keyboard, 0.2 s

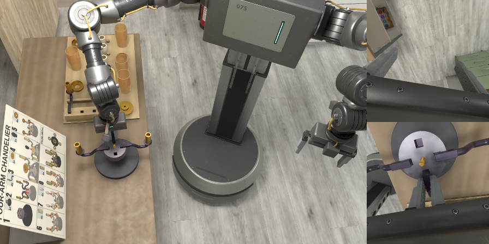R -188 1247 704, 1 100 -1, -98 0 -21, 11. L 447 925 479, 0 100 0, 94 0 -34, 110. Base. Camera 1369, 5 85 53, 100 -6 0

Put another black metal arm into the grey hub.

R> f5 x11
